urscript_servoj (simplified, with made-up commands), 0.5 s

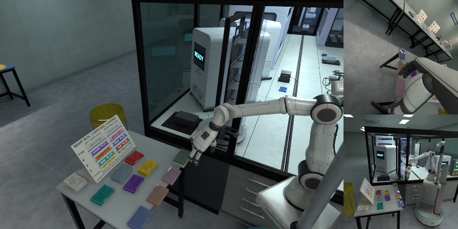R joints -39 4 108 9 56 -91, 433 379 273, 22 -16 -96, -14 97 -19, 104, tips 22 4 177, 34 128 178, 9 129 178, -14 57 93, -31 55 85. Torso joints 584. Base. Camera -278 897 1094, 77 -35 -53, -42 -91 -1
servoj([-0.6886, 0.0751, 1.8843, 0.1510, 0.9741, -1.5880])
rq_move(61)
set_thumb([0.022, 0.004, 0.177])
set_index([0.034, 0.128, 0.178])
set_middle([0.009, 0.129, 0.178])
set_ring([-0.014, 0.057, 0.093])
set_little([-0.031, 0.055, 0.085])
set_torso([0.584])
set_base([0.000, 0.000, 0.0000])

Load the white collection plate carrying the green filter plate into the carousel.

servoj([-0.8238, 0.1455, 1.9457, -0.3046, 0.7550, -1.4688])
rq_move(97)
set_thumb([0.022, 0.011, 0.177])
set_index([0.034, 0.118, 0.177])
set_middle([0.009, 0.117, 0.178])
set_little([-0.030, 0.055, 0.084])
set_base([0.000, 0.000, -0.0007])
